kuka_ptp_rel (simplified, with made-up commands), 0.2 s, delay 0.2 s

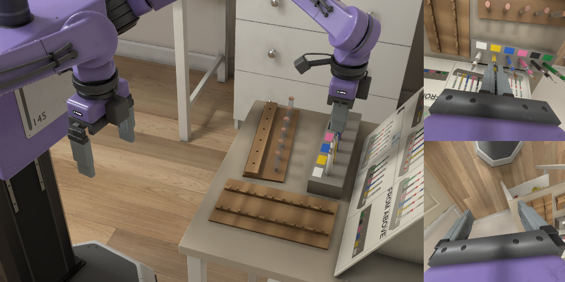R joints 135 43 77 125 94 106 -136, 332 -99 236, 0 0 -100, 0 100 0, 94. L joints 124 37 46 74 -30 -94 63, 596 296 140, -1 0 -100, -20 98 0, 7. Torso joints 646. Base. Camera 874 -639 856, -41 66 -63, 85 52 -1

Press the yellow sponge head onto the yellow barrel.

R: PTP_REL {A1 -0.10, A2 -0.17, A3 -0.09, A4 -0.25, A5 -0.05, A6 -0.01, A7 -0.12}
L: PTP_REL {A1 -0.25, A2 -0.14, A3 -0.02, A4 -0.28, A5 0.03, A6 0.11, A7 -0.18}
L: GRIP(0.2)
